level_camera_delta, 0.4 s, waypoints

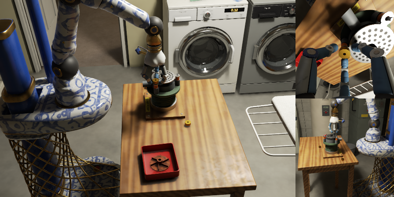R 0 795 1171, 1 100 0, 93 0 37, 34, tips 0 -25 147, 22 13 147, -22 12 146. Base. Camera 1784, -3 61 79, 100 4 0

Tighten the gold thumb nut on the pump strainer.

R500499500500398501499t500500500i500500500m500500500 B500500500
